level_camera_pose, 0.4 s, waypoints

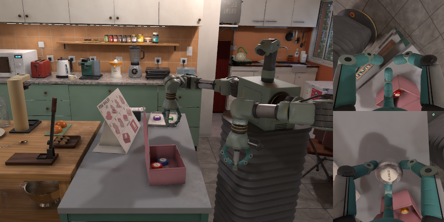R 33 573 1531, 0 100 1, 65 1 -76, 51, tips 0 -33 146, 29 17 146, -29 17 146. L 282 542 969, 0 100 0, -26 0 -97, 23, tips 0 20 133, 17 -10 133, -17 -10 133. Base. Camera 693, 1 31 95, 100 -2 0
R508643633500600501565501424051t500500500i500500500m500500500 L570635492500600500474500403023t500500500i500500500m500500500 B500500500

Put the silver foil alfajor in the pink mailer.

R510643591500600500595500468036t500514495i482490493m518489493 L571635492500600500474500403024t500501500i501500500
